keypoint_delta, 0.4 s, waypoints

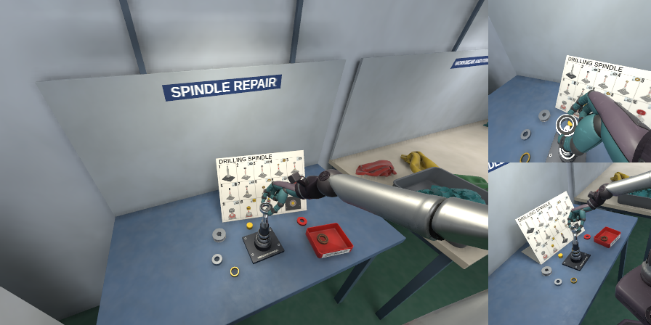R 80 521 465, -54 82 -20, -33 1 94, 27, tips 15 17 124, 15 72 125, 6 45 63, -10 43 56, -22 42 51. Base. Camera 765, 0 58 81, 100 0 0

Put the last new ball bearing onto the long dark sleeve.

R501530500494500518505500490t501518497i502483496m500500501r500500500l501499500 B500500500
